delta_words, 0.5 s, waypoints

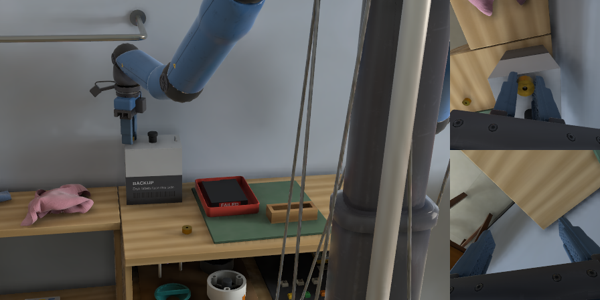R 461 608 1729, -1 99 10, -93 -4 37, 94. L -246 633 1667, 0 100 0, 19 0 98, 24. Base. Camera 813, 1 37 93, 100 -3 0

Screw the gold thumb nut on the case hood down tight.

R right 0 L up 1 cw 35 close 9 B500500500
